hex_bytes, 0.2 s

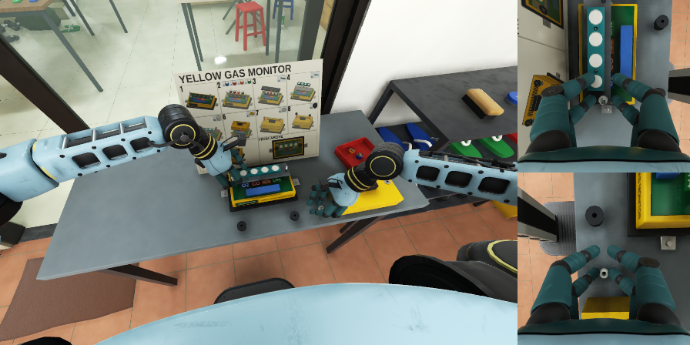R 169 528 234, -44 89 -8, -17 0 99, 8, tips 19 -12 131, 19 12 131, -19 14 131, -19 -13 131. L -58 464 305, 44 89 8, 18 0 -98, 22, tips 19 19 131, 19 -19 131, -19 -19 131, -19 20 131. Base. Head -11 56. Camera 552, 0 83 56, 100 0 0

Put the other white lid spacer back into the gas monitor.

80C8017F0800800800EB980080080080080080080080080080080080083D80077780B7FF7E5CC5800800800800800800800800800800800800800800800800800
